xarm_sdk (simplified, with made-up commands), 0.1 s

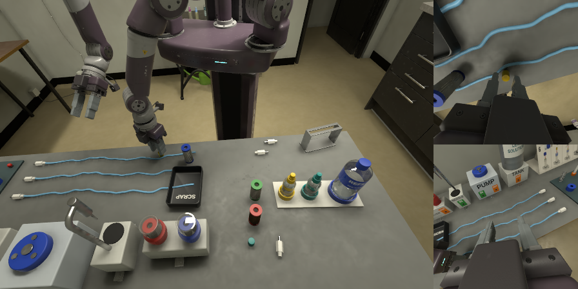R 457 -298 200, 83 12 -54, 14 -99 -1, 47. L 399 -93 42, 0 -1 -100, -8 -100 0, 30. Base. Camera 730 337 596, -58 -32 -75, -41 91 -7
right.set_servo_cartesian([457.1, -298.2, 200.2, -179.5, -57.1, 7.7])
right.set_gripper_position(426)
left.set_servo_cartesian([398.9, -93.3, 41.8, 179.7, -0.1, -4.9])
left.set_gripper_position(268)
base.move(0.0, 0.0, 0.0)

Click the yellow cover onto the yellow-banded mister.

right.set_servo_cartesian([457.4, -298.2, 200.1, -179.4, -57.1, 7.7])
left.set_servo_cartesian([398.5, -93.6, 23.3, 179.6, -0.3, -4.8])
